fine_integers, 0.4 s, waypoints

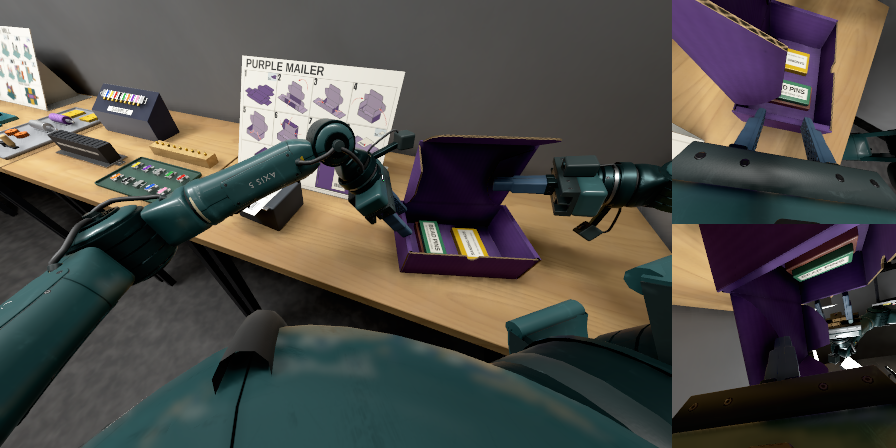R 342 -414 139, 66 68 -32, -72 69 0, 0. L 358 -231 82, -22 -63 -75, -94 34 0, 50. Base. Head -16 48. Camera 104 -21 398, 65 -19 -74, -28 -96 0
34226,-41424,13901,-7573,17798,5391,0,35820,-23059,8162,14357,-20357,5459,5001,0,0,0,-2856,8306

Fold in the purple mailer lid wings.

36156,-41888,13709,-7581,17805,5400,0,35796,-23162,6371,14557,-20585,5344,5025,11,4,3,-2851,8304
